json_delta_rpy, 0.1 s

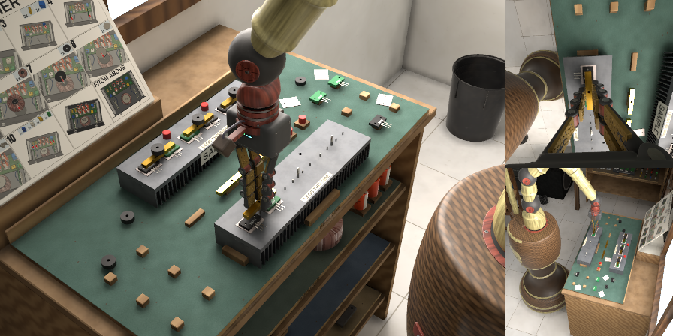R 389 -269 104, -1 0 -100, 58 -81 0, 11. Base. Camera 616 502 890, -20 -72 -67, -96 28 -2

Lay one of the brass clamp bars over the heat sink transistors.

{"arm": {"position": {"x": 0.0, "y": 0.0, "z": -2.4}, "grip": 0.00}}
